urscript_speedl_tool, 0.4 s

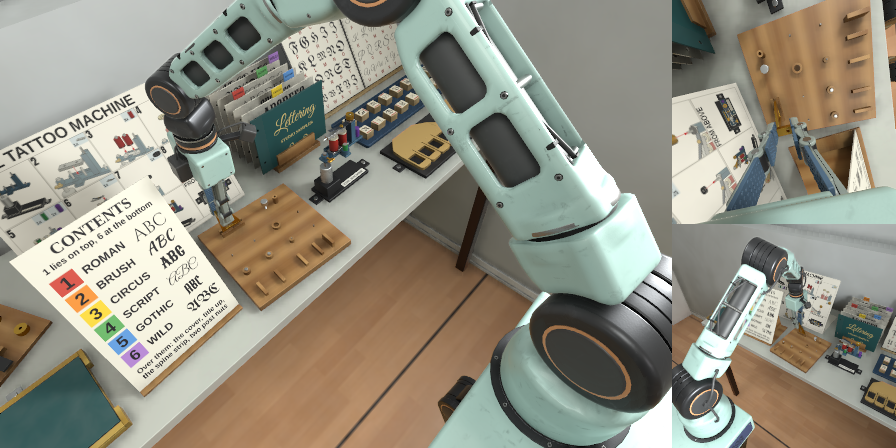R -253 581 538, -8 99 8, 66 11 -74, 23. Base. Camera 682, -4 76 65, 100 5 0

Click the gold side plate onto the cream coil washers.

speedl(in_tool([0.005, -0.006, -0.063, 0.00, 0.00, 0.00]), a=5)
rq_move(255)
set_base([0.000, 0.000, 0.000])
